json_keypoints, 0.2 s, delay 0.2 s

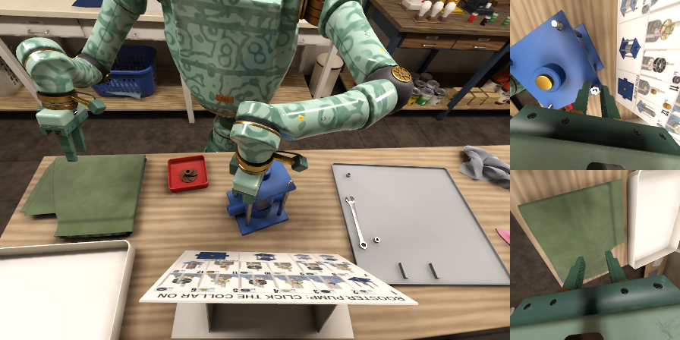R 446 -316 172, 34 -2 -94, 91 25 33, 38. L 495 136 190, -1 1 -100, 98 -18 -1, 21. Base. Camera 770 148 660, -59 -2 -81, -14 99 8
{"right": {"points": [404.6, -312.9, 284.3, 419.0, -322.8, 162.1, 472.0, -308.5, 180.9]}, "left": {"points": [495.9, 135.5, 310.4, 515.3, 132.4, 190.3, 475.0, 139.8, 190.6]}, "base": [0.0, 0.0, 0.000]}

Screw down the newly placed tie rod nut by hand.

{"right": {"points": [404.3, -312.6, 284.5, 418.8, -322.6, 162.2, 471.8, -308.3, 181.1]}, "left": {"points": [495.0, 137.1, 311.3, 509.8, 150.3, 191.2, 478.5, 123.9, 191.4]}}
